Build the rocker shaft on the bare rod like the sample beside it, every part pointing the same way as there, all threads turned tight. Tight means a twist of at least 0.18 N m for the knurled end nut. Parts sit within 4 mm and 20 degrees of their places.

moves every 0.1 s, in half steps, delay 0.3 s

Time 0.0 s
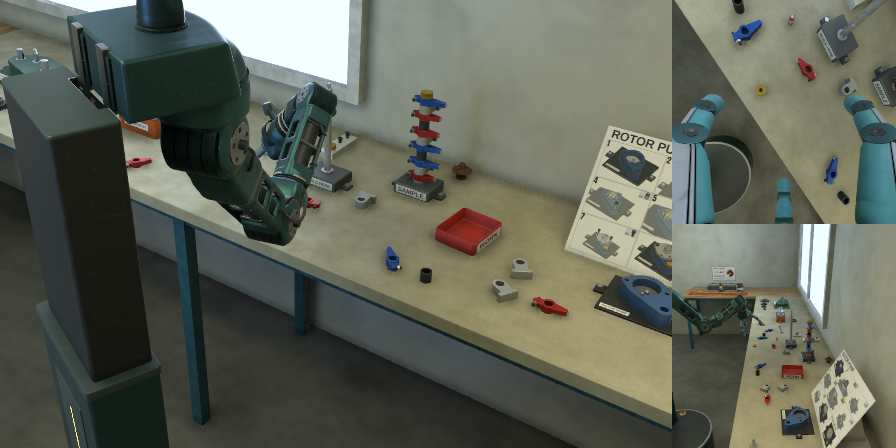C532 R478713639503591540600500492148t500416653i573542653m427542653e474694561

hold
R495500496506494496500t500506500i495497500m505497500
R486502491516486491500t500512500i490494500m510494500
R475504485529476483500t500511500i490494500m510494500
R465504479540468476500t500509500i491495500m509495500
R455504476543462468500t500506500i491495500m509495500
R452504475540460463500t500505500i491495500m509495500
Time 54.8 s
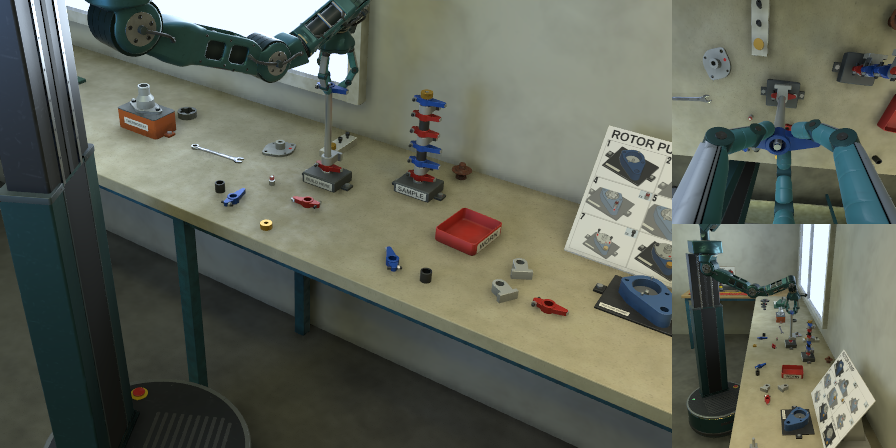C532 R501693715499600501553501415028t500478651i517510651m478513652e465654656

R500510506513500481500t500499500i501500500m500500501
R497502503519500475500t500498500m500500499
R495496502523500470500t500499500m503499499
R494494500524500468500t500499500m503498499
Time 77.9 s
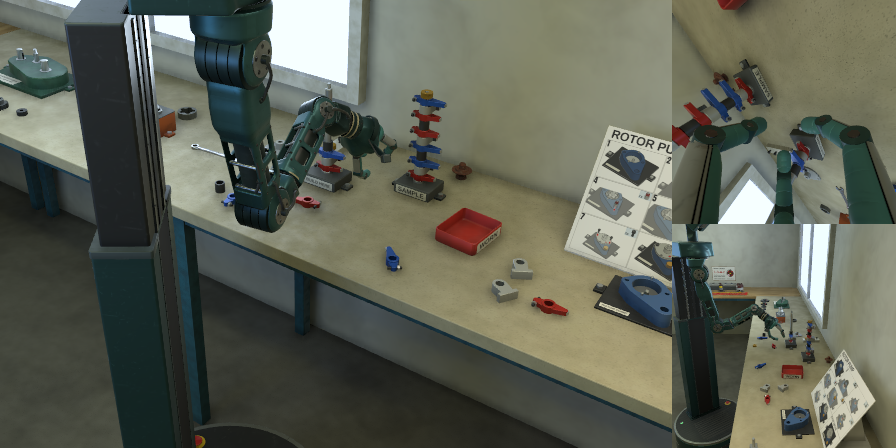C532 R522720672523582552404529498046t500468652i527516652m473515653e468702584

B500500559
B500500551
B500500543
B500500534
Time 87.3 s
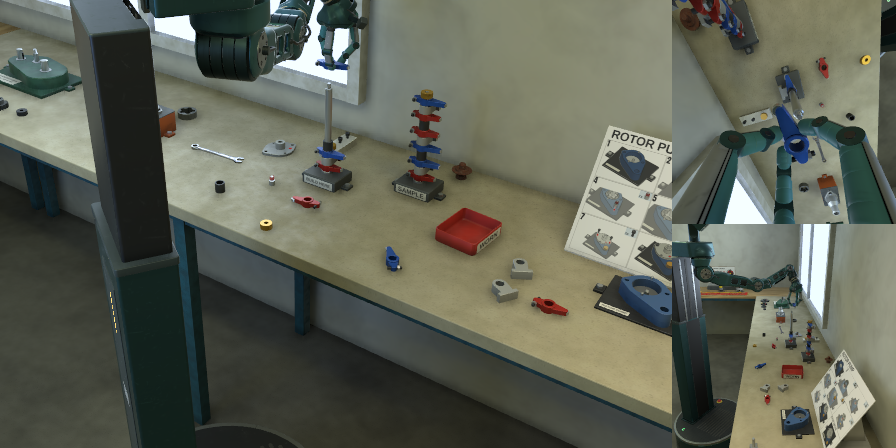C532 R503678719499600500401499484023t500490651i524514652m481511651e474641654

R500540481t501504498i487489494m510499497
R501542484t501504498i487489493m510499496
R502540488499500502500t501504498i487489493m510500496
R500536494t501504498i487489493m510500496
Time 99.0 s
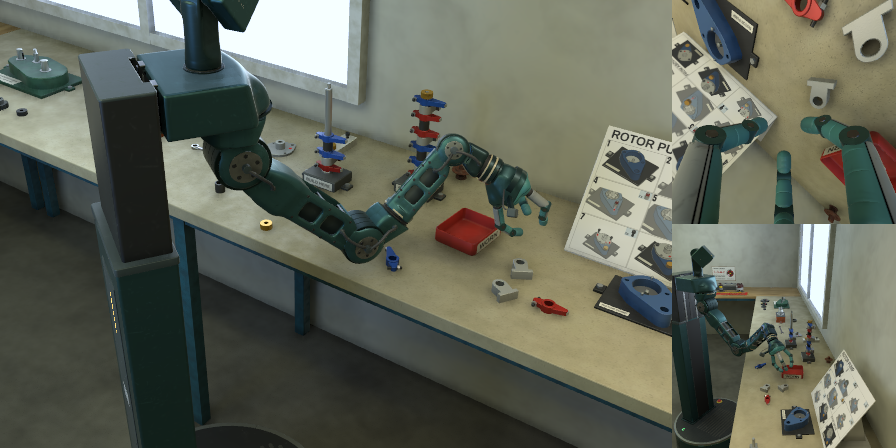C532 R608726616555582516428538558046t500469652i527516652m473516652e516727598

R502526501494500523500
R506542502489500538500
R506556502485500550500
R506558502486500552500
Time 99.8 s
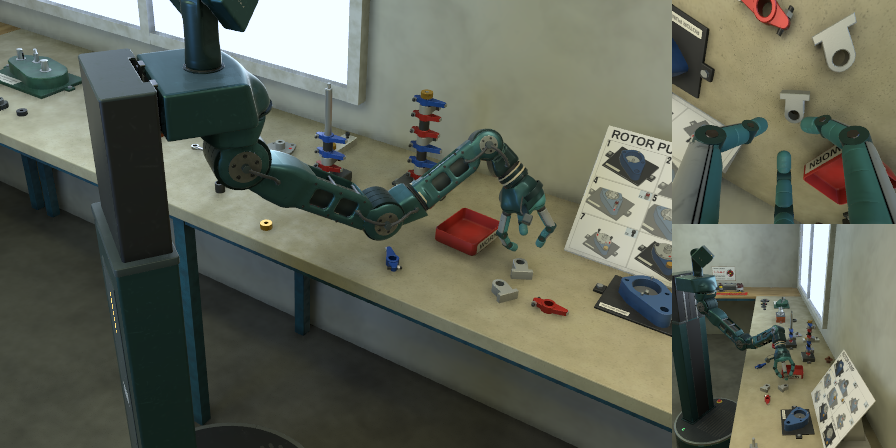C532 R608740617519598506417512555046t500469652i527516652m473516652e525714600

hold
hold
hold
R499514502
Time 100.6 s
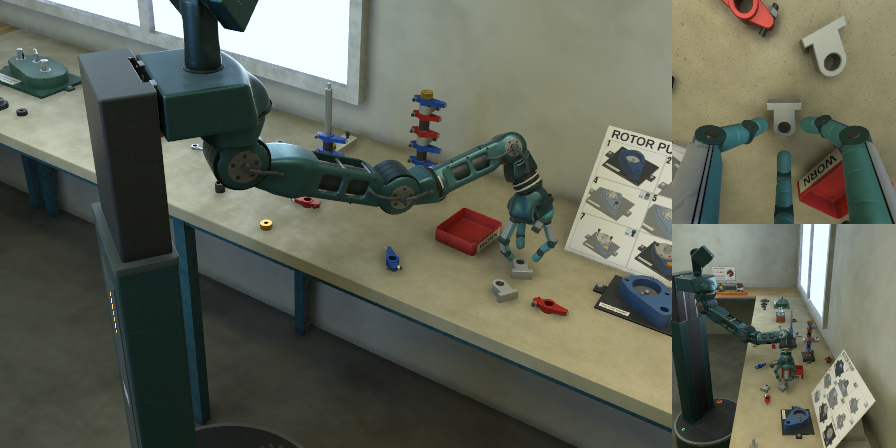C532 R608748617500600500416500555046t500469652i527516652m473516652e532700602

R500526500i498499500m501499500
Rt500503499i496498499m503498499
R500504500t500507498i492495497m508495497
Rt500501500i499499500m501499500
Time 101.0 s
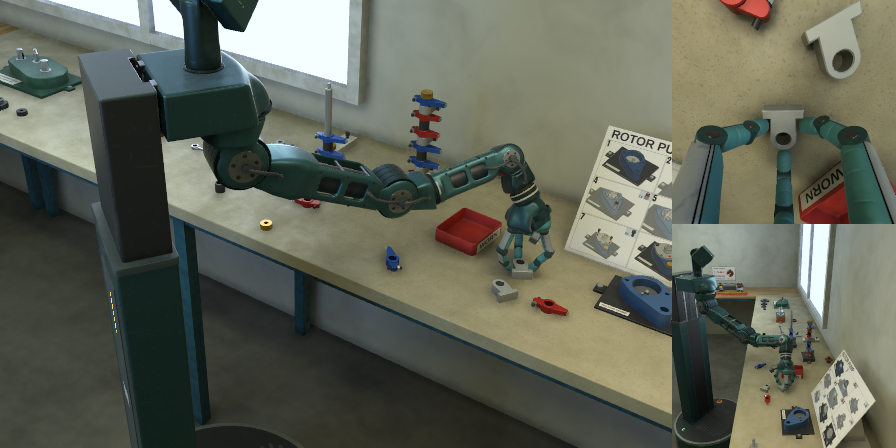C532 R607754617500600500416500555042t500471652i525514652m475515652e532702602

Rt500503500i496498499m504498499
Rt500506498i492495497m507496498
Rt500509497i489493495m510494496
hold
Rt500509497i489493495m510494496
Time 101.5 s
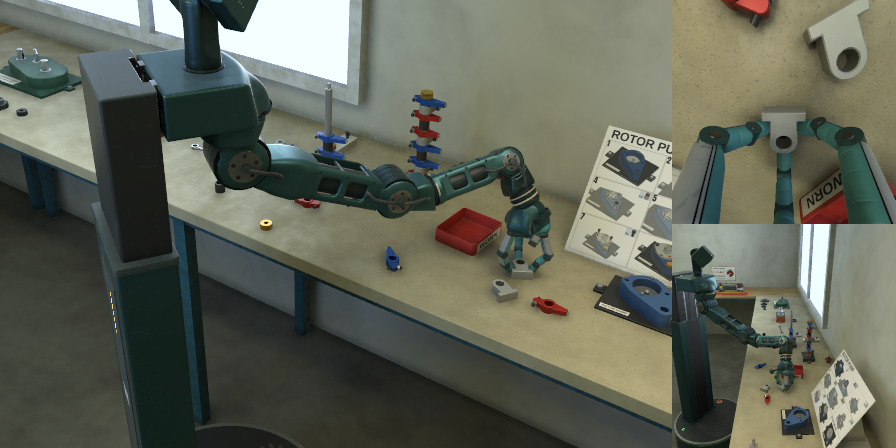C532 R607755617500600500416500555034t500474652i521512651m479512651e532702602

hold
Rm509495496
Rt500509497
hold
R500498500
R500492500e500492500
R500480500e500482500
R500470500e500470500
R500462500e500462500
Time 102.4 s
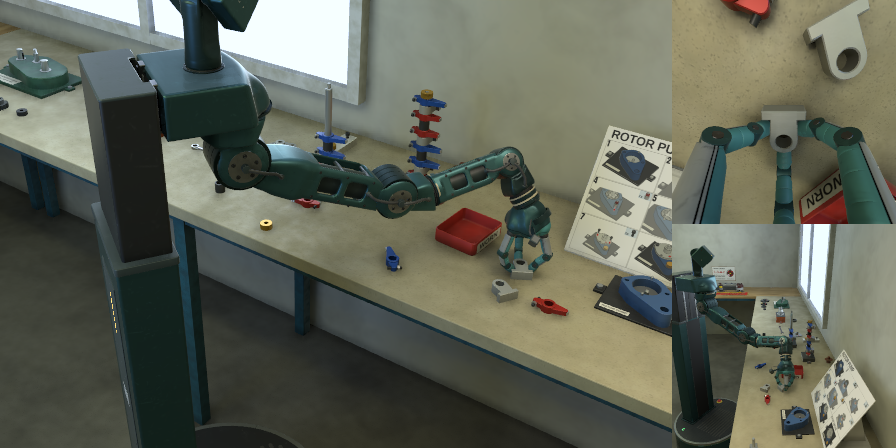C532 R607755617500600500416500555030t500475652i520512651m481511650e532702602

R500452500e500458500
R500448500e500458500
R498452499i489492495m508495497e500460500
R498458499i489492495e500460500
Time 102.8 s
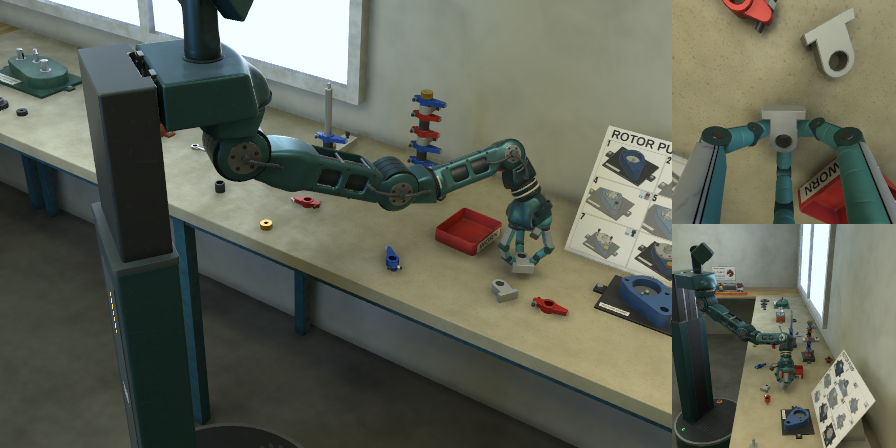C532 R608750617500600500416500555030t500475652i520512651m481511650e532697602

R500460500i489492495e500458500
R500458500500498500500t500510496i489492495e500458500
R500456500i490492495e500456500
R500456500i490492495e500454500
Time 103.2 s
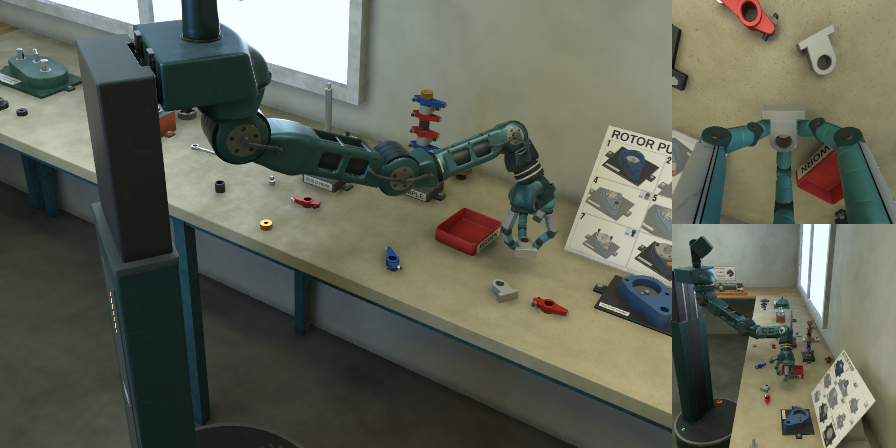C532 R607739617500600500416500555030t500475652i520512651m481511651e532688602

R500456500i490492495e500454500
R500454500i490492495e500454500
R500454500i490492495m507495497e500454500
R500454500i490491495e500456500
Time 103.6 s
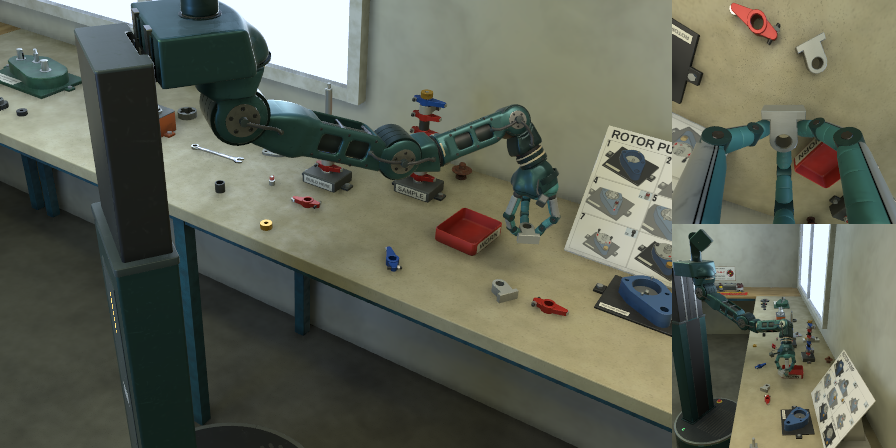C532 R608730617500600500416500554030t500475652i520512651m481511651e532679602

R500456500i490491495e500458500
R498460499i490491495e500460500
R498458499i490491495e500456500
R500454500i490491495e500454500
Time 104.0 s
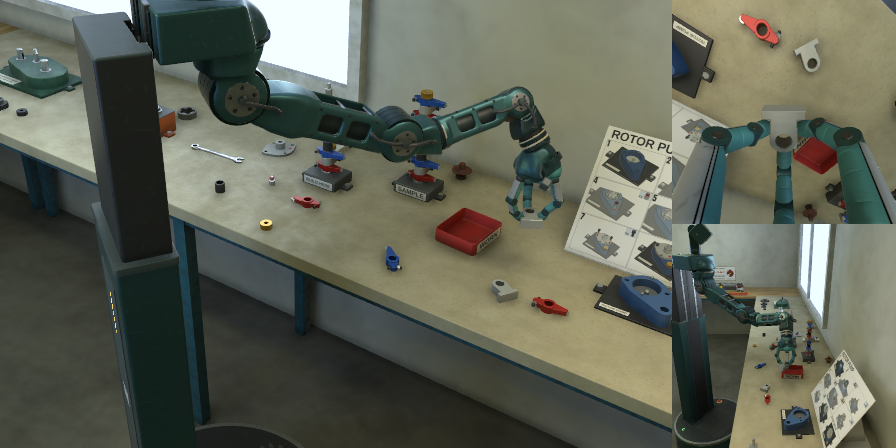C532 R608721617500600500416500554030t500475652i520512651m481511651e532669602

R500454500i490491496e502454501
R500454500i490491496e500454500
R500454500i490491495e500454500
R500454500i490491495e500456500
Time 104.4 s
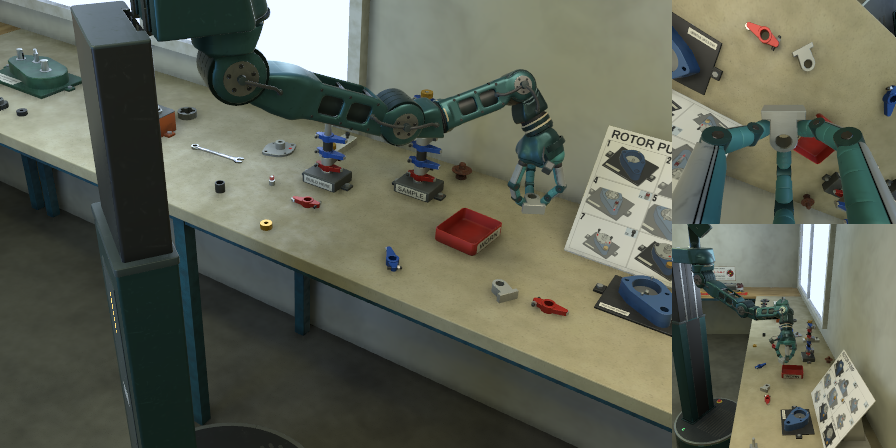C532 R608711617500600500416500554030t500475652i520512651m481511651e532660602

R500458500i490491495e500458500
R500462500i490490495e500460500
R500470500i490490495e500462500
R498480499i490490495e500472500
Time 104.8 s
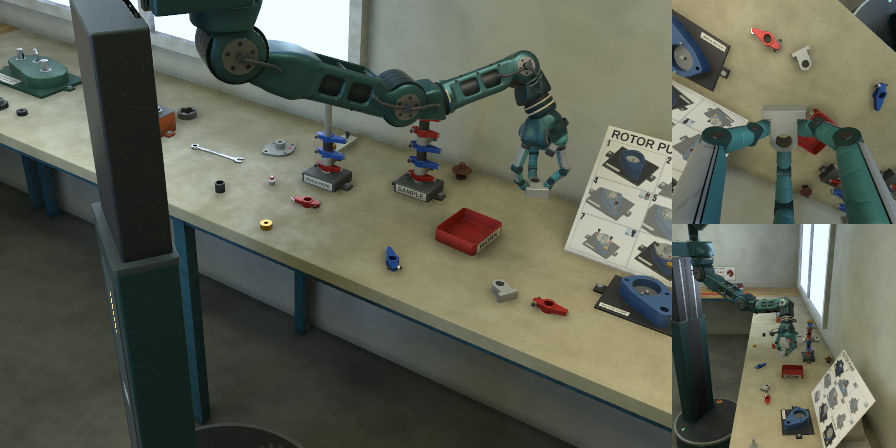C532 R608702617500600500416500554030t500475652i520512652m481511651e532651602

R498492499i490490495
Ri490490494
Ri490490494m507496497
Ri490490494
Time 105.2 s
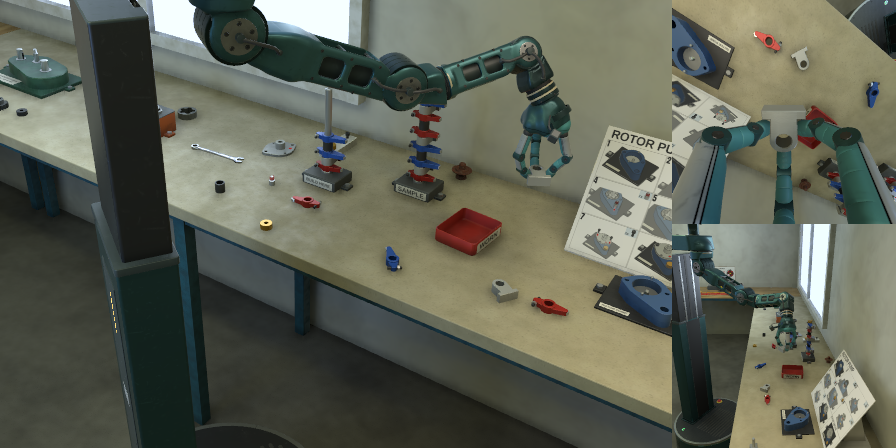C532 R607696617500600500416500554030t500475652i520512652m481511651e531643602

Ri490490495
R499496502501502498500i490490495
R491494508503508492500i490490494
R480492516507516486500i490490494
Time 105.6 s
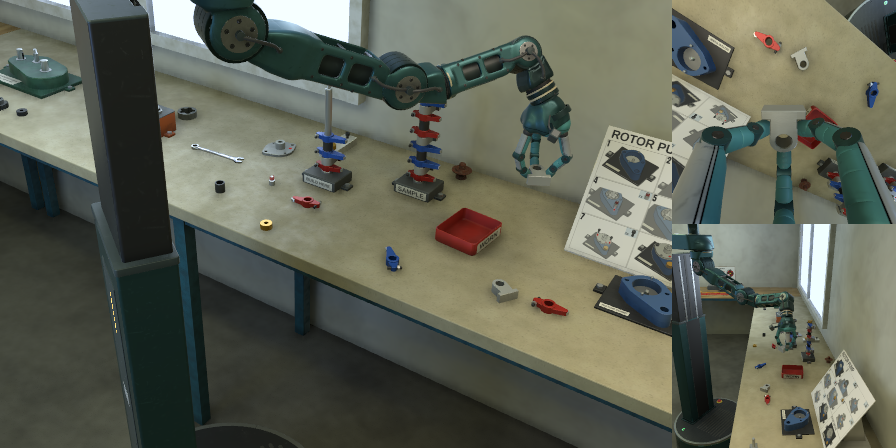C532 R607696617500600500416500554030t500475652i520512651m481511651e531643602

R467488529514528473500i490490494m506496497
R455482538519538464500i490490494m506496497
R446480545526542460500i490490494
R446478547535544461500i490490495
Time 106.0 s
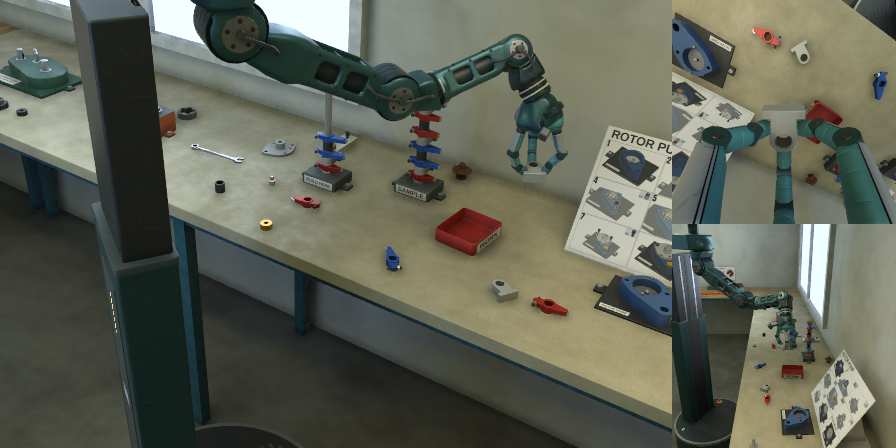C532 R605694619508600503421504561030t500475652i520512651m481511651e528649602

R446478547540544465500i490490495
R445478549545544469500i490490495
R444478553550542477500i490489494
R441478554556542485500t500511495i490489494
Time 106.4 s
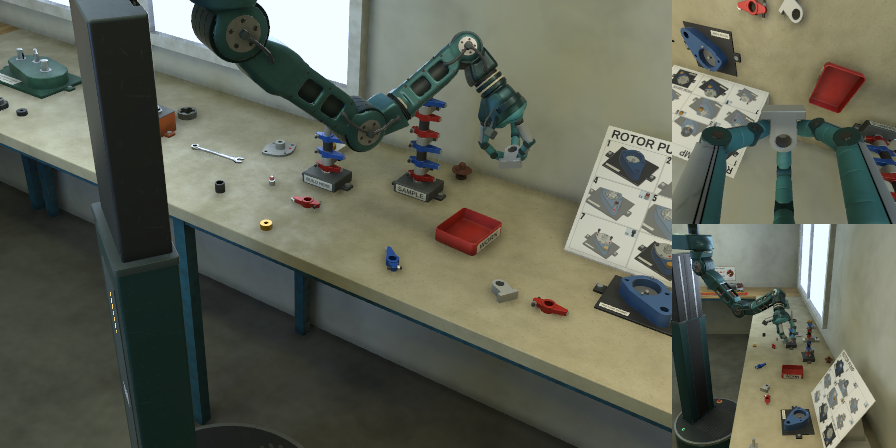C532 R595690629539591517446508584030t500475652i520512651m481511651e513666604

R444478553560536487500i490489495m506496498
R447480549563530484500i490489495m505496498
R448482548567526485500i490489494
R448482548569522490500i490489494
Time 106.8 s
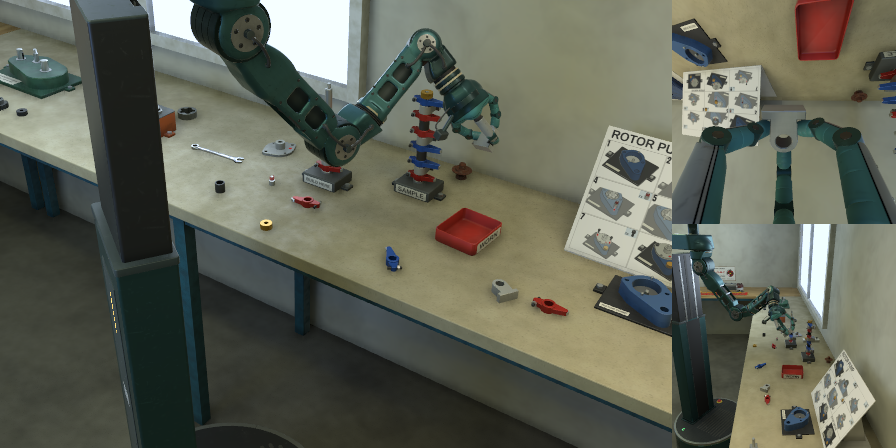C532 R583685640560573532473480594030t500476651i520512651m481511651e502675605

R446484547572518499500i490489494
R445484551573514508500i490489494
R444486553573512521500i490489494
R442488552572510529500i490489494
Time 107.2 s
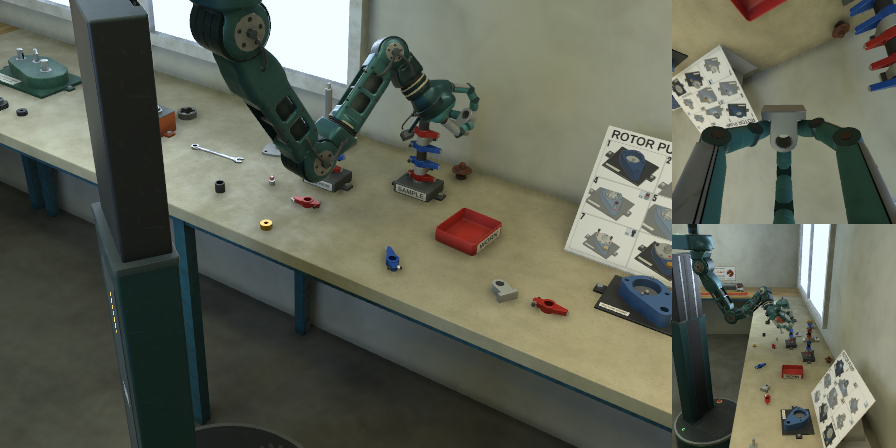C532 R572681651573547550486439578030t500476651i520512652m481511651e490683602

R440490551569508539500i490489494
R440490551564506547500t501510496i490489494
R441488554557504556500i490489494
R441488554551504562500i490489494
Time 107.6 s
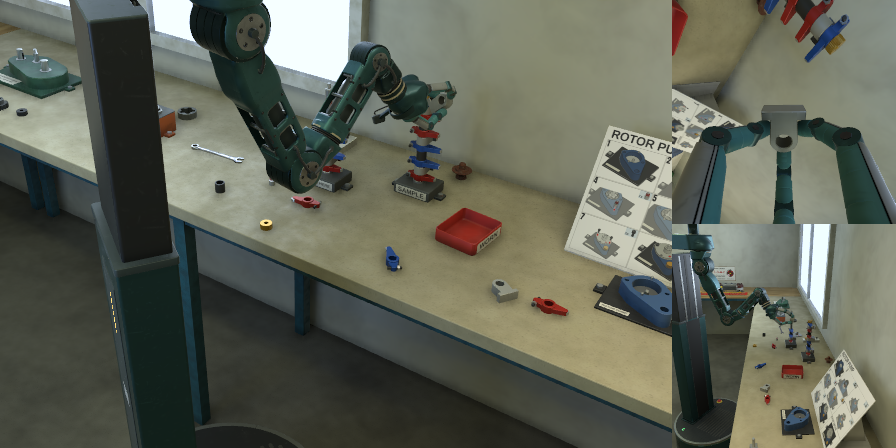C532 R560678662573528563504407537030t500476651i520512652m481511651e483687598

R441486554542506567500i490489494
R441488554537508570500i490489494
R441490554530510572500i490489494
R443492554526512572500i490489494
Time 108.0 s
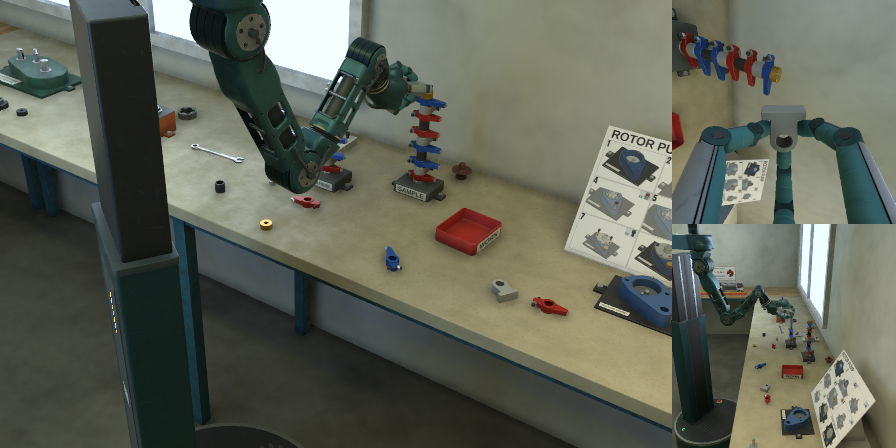C532 R547675674564530571544410497030t500476651i520512651m481511651e483687598

R446494551515516573500i490489494m505497498
R448498548503520571500i490488494
R450500546493522570500i490488494
R450502546485526567500i490488494
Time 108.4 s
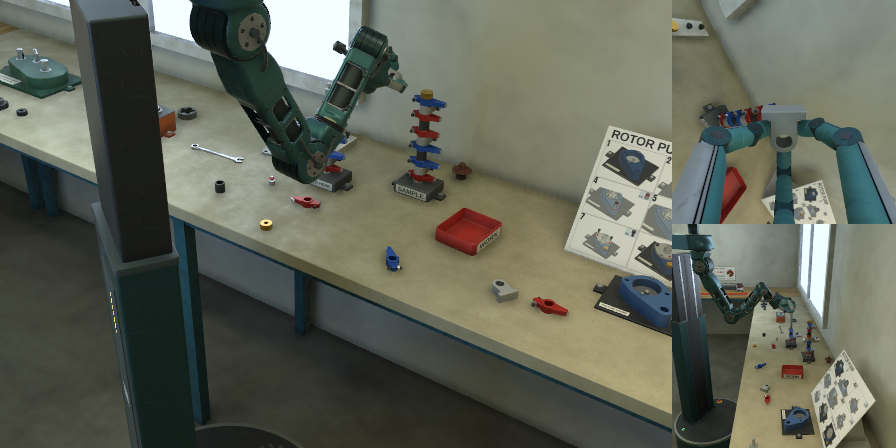C532 R534674685551545573581447476030t500476651i520512651m481511651e486684603

R451502544480530563500i490488494
R451502544477532560500i490488494
R453502545473536554500i490488494
R452500547470540549500i490488494
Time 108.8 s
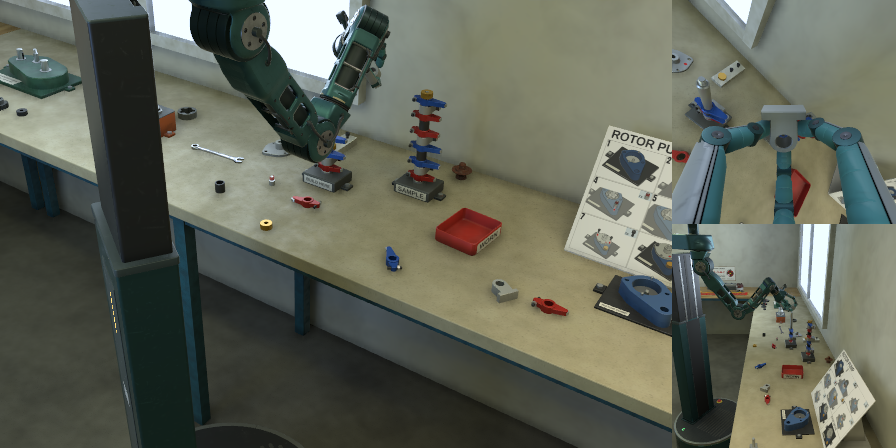C532 R523675695534571562592489462030t500476651i520512651m481511651e489678613

R450502546466544543500t501510496i490488494
R451502544464546538500t501510496i490488494
R453502545464546532500t501510496i490488494
R456502542464544524500t501510496i490488494
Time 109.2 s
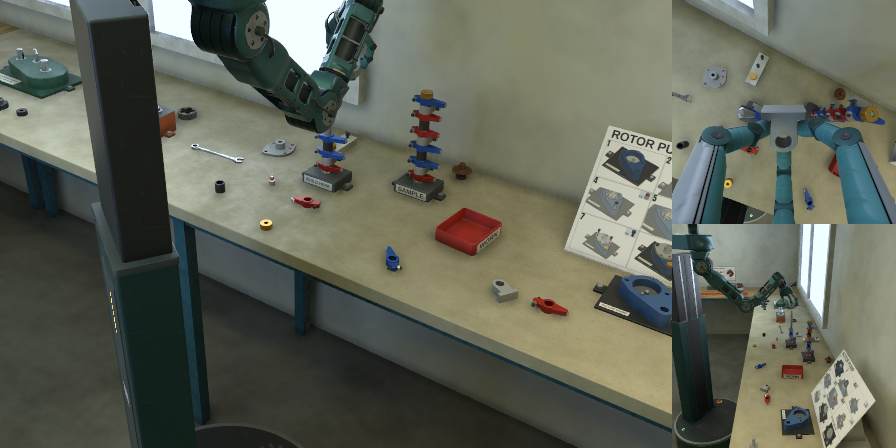C532 R512676704517591537577512438030t500476651i520512651m481511651e490668626

R464502532471534517500t501510496i490488494m504497498
R473502523480524510500t501510496i490488494m504497498
R487500513488514504500t501510496i490488494m504497498
Rt501510496i490488494m504497498
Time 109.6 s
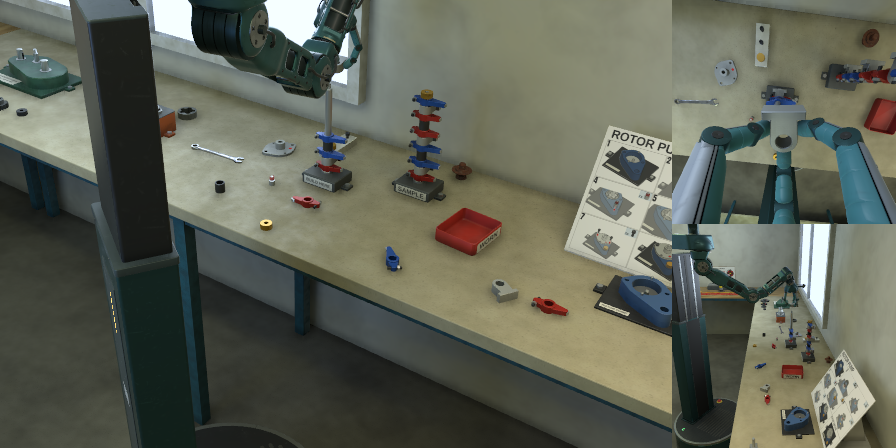C532 R502677713503600508551505414030t500476651i520512651m481511651e487655639

R501498498t501510496i490488494m504497498
Rt501510496i490488494m504497498
R501502498t501510496i490488494
R498516499502500501500t501510496i490488494
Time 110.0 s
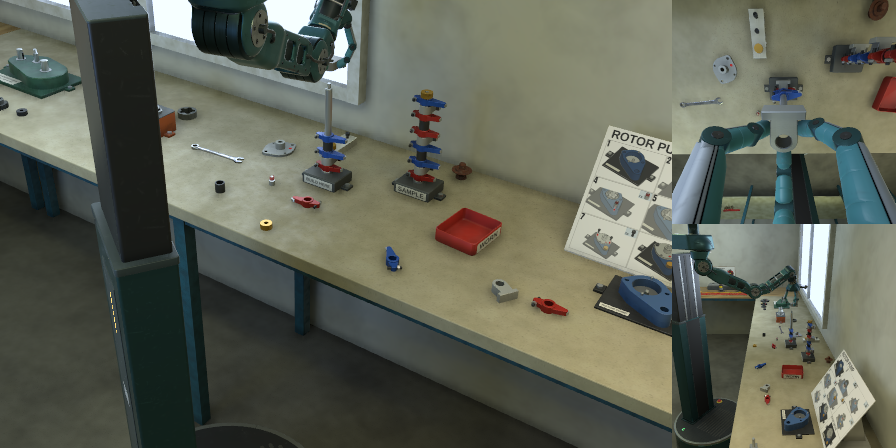C532 R499677715500600500543500410030t500476651i520512651m481511651e486649644

R499532497t501510496i490488494
R499544497t501510496i490488494
R499546497t501510496i490488494
R499540497t501510496i490488494
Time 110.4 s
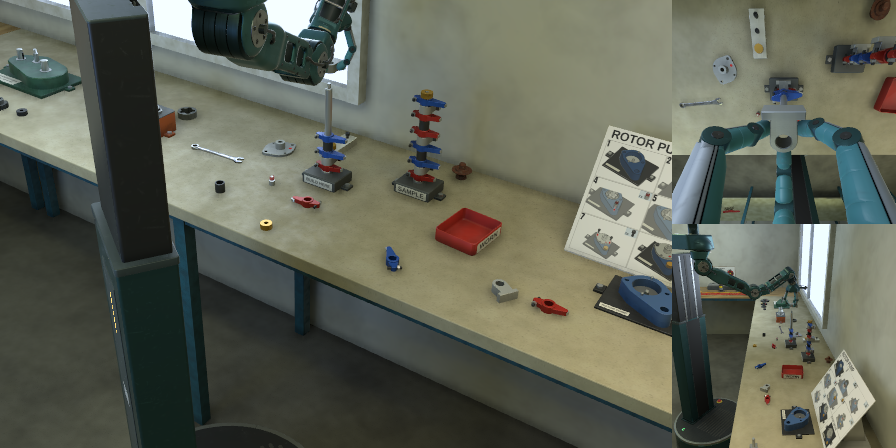C532 R499680714500600500543500410030t500476651i520512651m481511651e485650643

R498534499t501510496i490488494
R500532500t501510496i490488494
R500532500t501510496i490488494
R502536501t501510496i490488494m504497499
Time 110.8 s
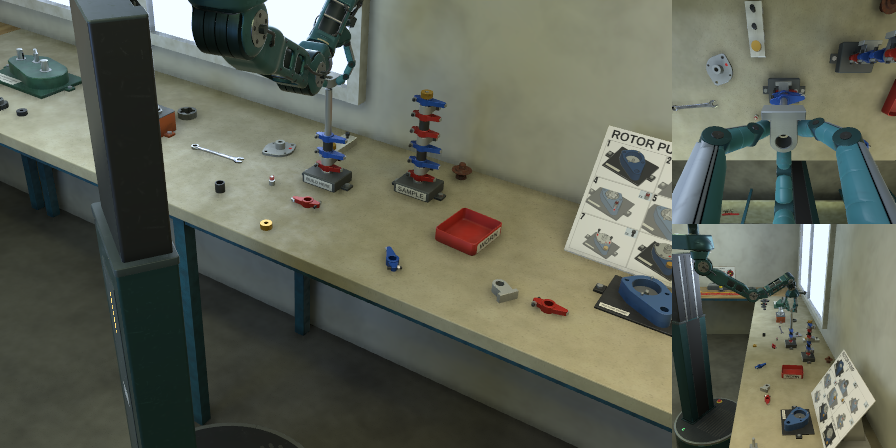C532 R499689714500600501543501410030t500476651i520512651m481511651e485655641

R503538503t501508497i491491495m503498499
R502534505503500499500t500503499i497496499m501499500
R502526505506500494500t500499500i501500500m500500499
R501512504512500485500t500499500i501501500m499500500
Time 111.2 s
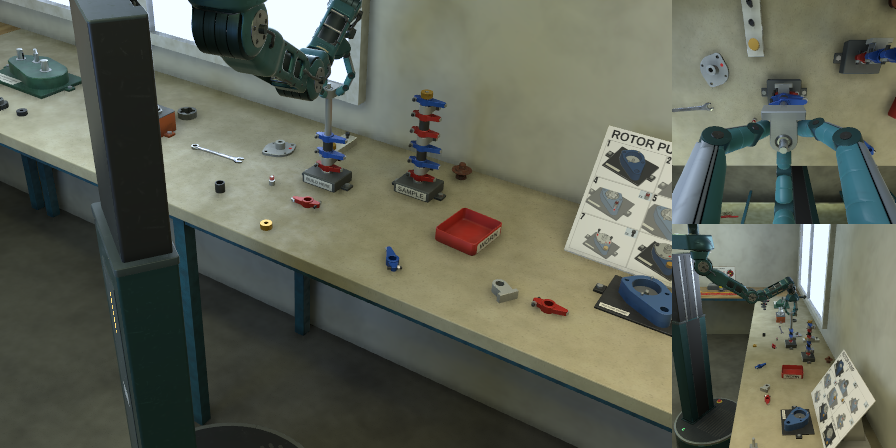C532 R499696714500600500543500410030t500476651i520512651m480511651e484657639

R499502504517500476500
R497498501521500471500
R494496498521500469500t500498500i501501500m501500499
R495496496521502469500
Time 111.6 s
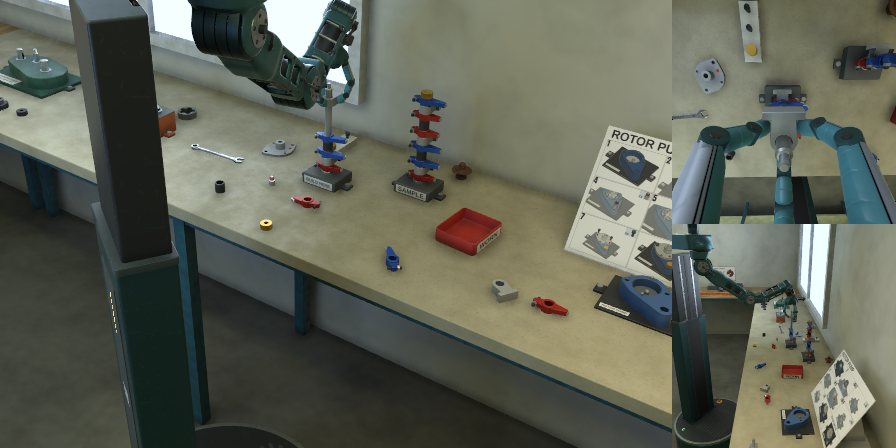C532 R499700715507600506544502410035t500474652i522513652m478513652e482661637

R495496496521502471500t500499500
R495498496521500471500m503499499
R495500496521500471500m503498499
R495518496519500475500
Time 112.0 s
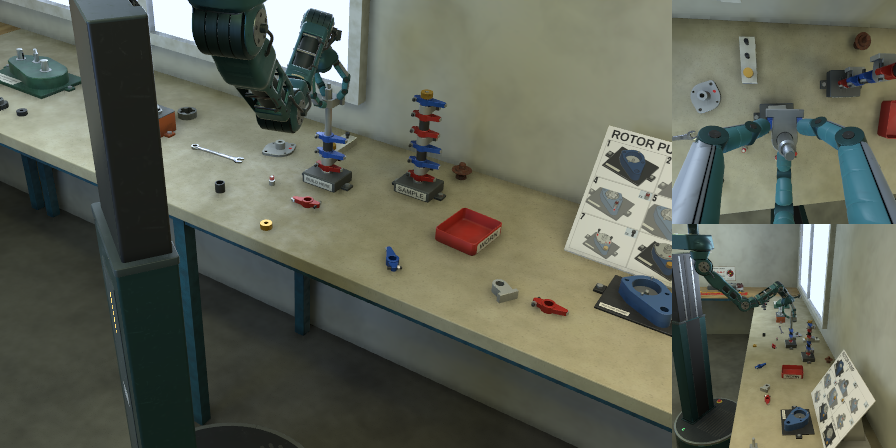C532 R499700715528594520544506410038t500472652i523513652m476514652e475671630

R495538496513500479500m504498499
R498558499508500488500m504498498
R501568503
R501566503
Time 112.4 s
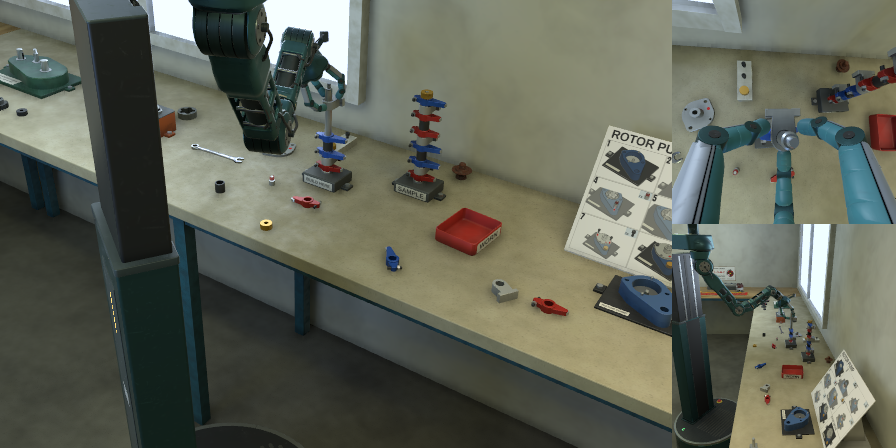C532 R498701714545583533545511412038t500473652i523513652m476514652e469679621

R502554501
R502540501m503498499
R502528501
R501516503
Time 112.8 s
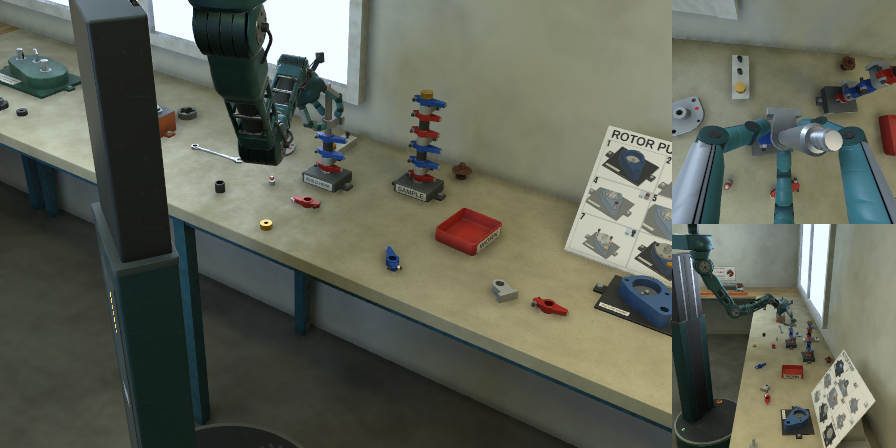C532 R498714714548581535546511412037t500473652i523513652m477513651e466683615

hold
Rm503498500
hold
R502500501t500499500i501501500m502499500
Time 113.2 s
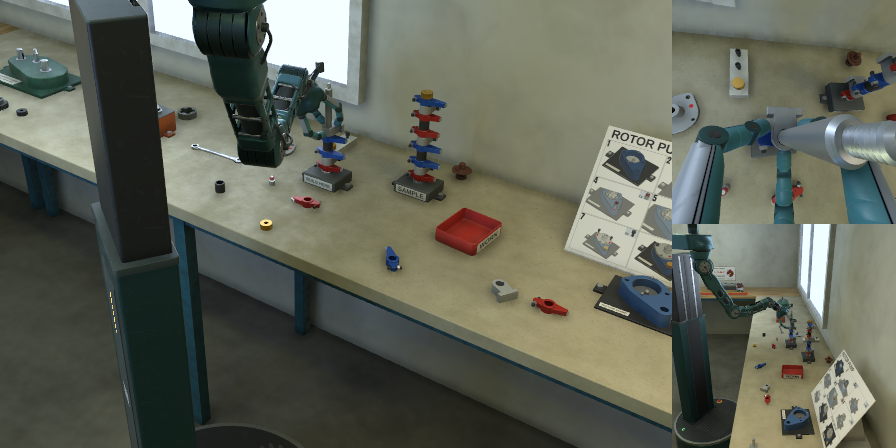C532 R498719714548581535546511412037t500473652i523513652m478513650e466683614

R499498497t500493500i507504500m495503501
R496498494t500492500i507504500m493504501
R496498494t500493501i506504501m491505502
Ri503502500
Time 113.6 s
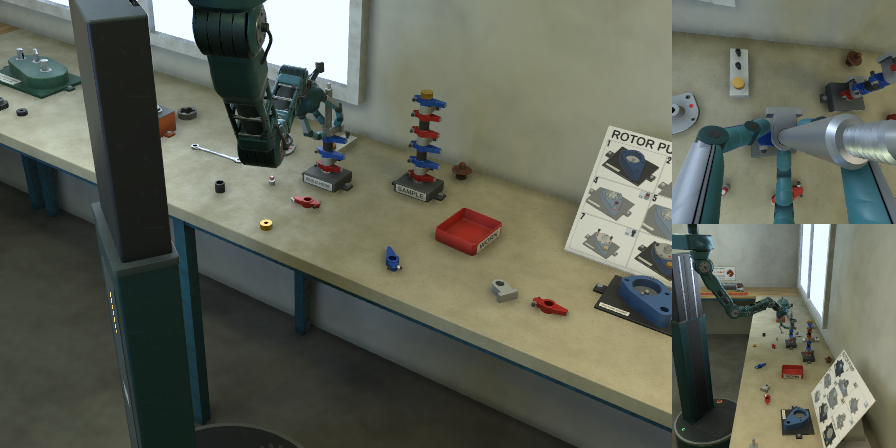C532 R498719714548581535546511412038t500472652i524514652m477513651e466683614

Ri502501500
hold
R499500497
R491490490
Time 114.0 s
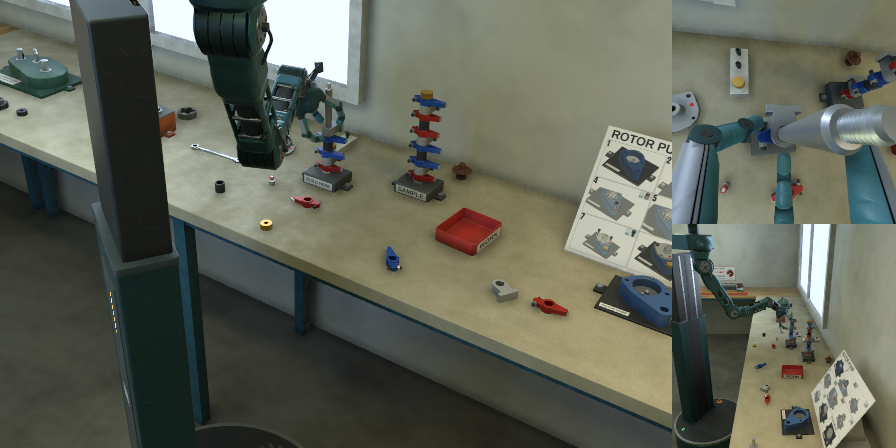C532 R497719713548581535546511412055t500464653i531518652m469518653e466684613

R479480480
R464470464
R450468449t500503500i498499500m503499500
R443472438496496501500t500505500i496498500m504497500
R448482431489490502500
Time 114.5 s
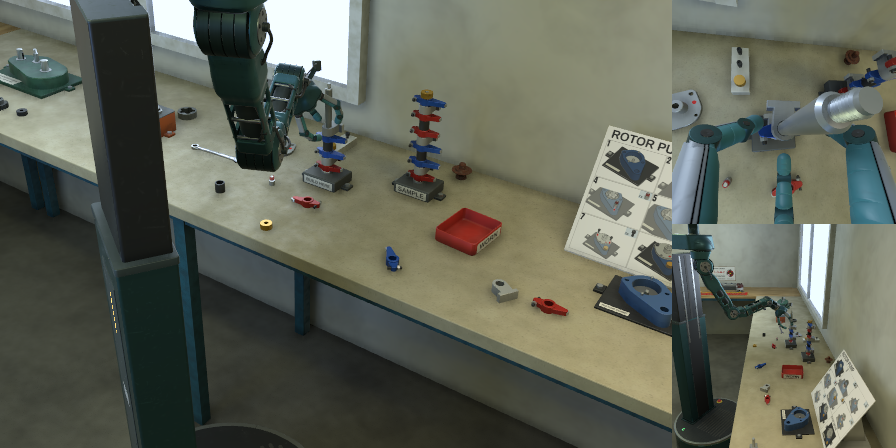C532 R495717711548581535546511412056t500464653i531518652m468518653e465685611

R467508425475474504500t500504499i496497499m505497498
R484536423464458507500t500501500i499500500m501499500
R498552432458450511500i499500500
R502556444458446513500
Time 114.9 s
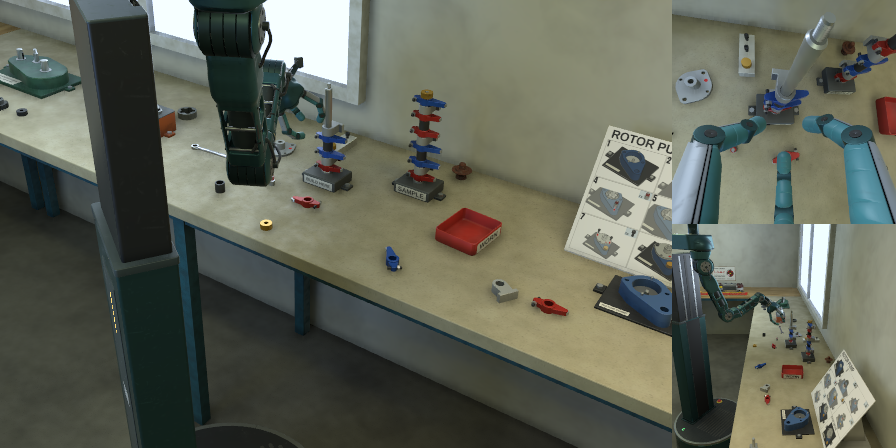C532 R484711699546582534549509413049t500468653i529516652m472516653e461689602

R505558461461444514500
R507558475464442517500
R510556491468442521500
R514556503469442521500
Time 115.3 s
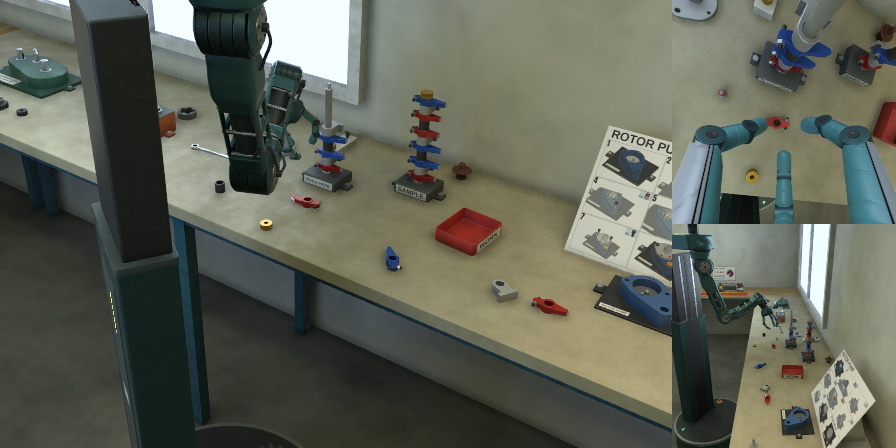C532 R482721684531592523575491434046t500469653i527516652m473516653e464690599

R517556512476450519500
R515556518481456519500
R509554516488468515500
R504550508494484506500
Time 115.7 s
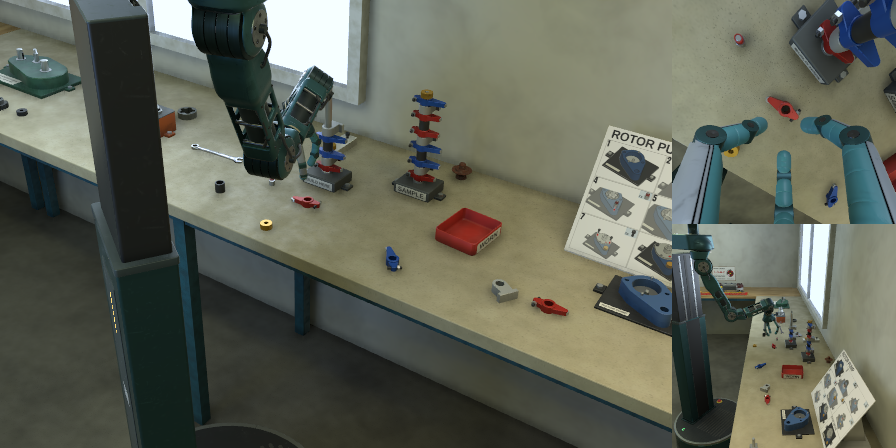C532 R483733681511599509596491474046t500469653i527516652m473516653e471685610

R501536498497494501500
R499516497
hold
hold
